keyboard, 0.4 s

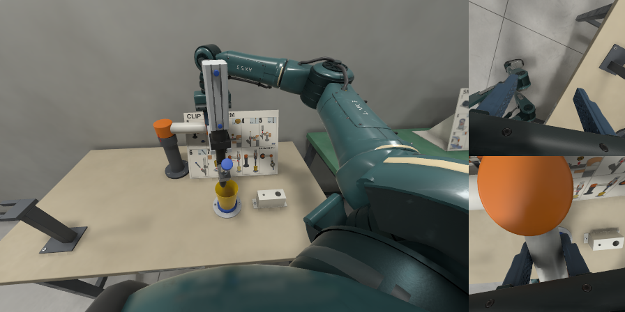R -68 284 490, 0 100 -1, 98 0 19, 38. L -494 270 -31, 0 100 1, -25 -1 97, 78. Base. Head -34 41. Camera 566, 0 65 76, 100 0 0

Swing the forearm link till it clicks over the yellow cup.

R> d3 w8 q3 x38
